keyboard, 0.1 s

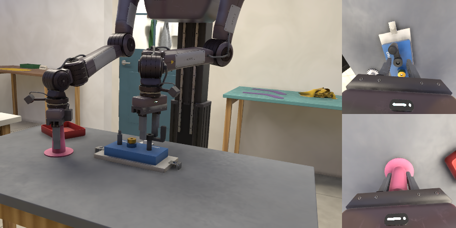R -356 328 985, 1 100 -1, -14 1 99, 39. L -56 268 932, 0 100 1, -63 0 -78, 42. Base. Camera 362, 1 21 98, 100 -5 0

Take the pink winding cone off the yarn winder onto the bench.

R> x10 L> f1
